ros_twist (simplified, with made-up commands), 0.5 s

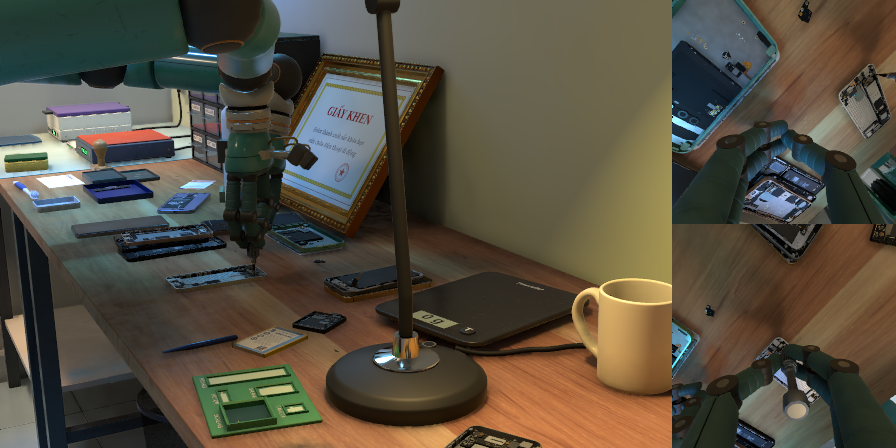R 512 -99 64, 1 0 -100, -72 -70 0, 3, tips 0 -9 145, 12 9 146, -12 13 146. L 563 42 38, -28 -12 -95, -70 -65 29, 0, tips 0 6 145, 12 -4 146, -12 -3 146. Base. Camera 71 -1256 391, 43 87 -25, 89 -45 -2

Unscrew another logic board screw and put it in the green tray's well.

right_twist: {linear: {x: 0.000, y: 0.000, z: -0.007}, angular: {x: 0.00, y: 0.00, z: 0.00}}
right_gripper: {position: 0.000}
right_thumb: {thumb_x: 0.000, thumb_y: 0.001, thumb_z: -0.001}
right_index: {index_x: 0.000, index_y: 0.000, index_z: 0.000}
right_middle: {middle_x: 0.000, middle_y: -0.002, middle_z: -0.002}
left_twist: {linear: {x: 0.000, y: 0.000, z: 0.000}, angular: {x: 0.00, y: 0.00, z: 0.00}}
left_gripper: {position: 0.000}
left_thumb: {thumb_x: 0.000, thumb_y: 0.000, thumb_z: 0.000}
left_index: {index_x: 0.000, index_y: 0.000, index_z: 0.000}
left_middle: {middle_x: 0.000, middle_y: 0.000, middle_z: 0.000}
cmd_vel: {linear: {x: 0.000, y: 0.000}, angular: {z: 0.000}}
